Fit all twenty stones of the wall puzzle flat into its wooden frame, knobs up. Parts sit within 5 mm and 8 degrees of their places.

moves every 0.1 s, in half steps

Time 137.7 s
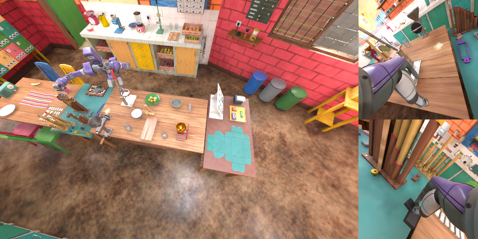C561 R075859524500600500507500400003t515533624i516557626m507545563r490542556e071829620 L258815576500600499466501594042t515496625i515422626m506457575r490460566e300803643

R490494627502512500500 L575568586t500489500i500511500
R491498629502512500500e504590582 L575568586t500488500i500505500
R489498631502514500500e508574584 L578570588500500500500t500489500i500505500
R489496633502512500500 L576570590t500490500
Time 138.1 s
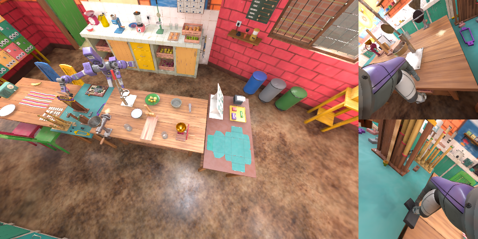C561 R072858554500600499496499400003t515533624i516557626m507545563r490542556e071850638 L275832598500600499467501594023t515482624i515431626m506457575r490460566e311815669

R491496631504512499500 L576568588t500494500i500501500
R490496627504512499500 L575566586502502500500t501494499i501510498m500500499r500500499
R491498631504512499500e522528594 L576568588t500499500i500501500
R491498629502510500500e518496623 L569562583t500499500i500501500
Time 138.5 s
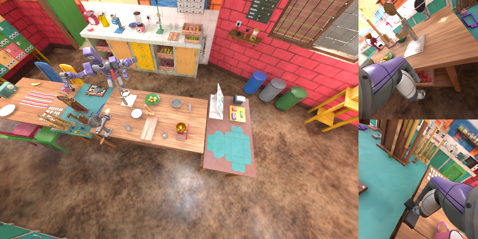C561 R069858581500600499487499401003t515533624i516557626m507545563r490542556e075861655 L290846616500600500468500595015t516476624i516436625m506457574r490460566e309820703

R491496629502510500500e524482634 L563558574t500490498i500507498m500500499r500500499
R491496617502510500500e531480617 L549544558t499499500i499498500m500500501r500500501
R493496602504510499500e537486598 L534530539t499499500
R495496579504508499500e532494570 L519518521
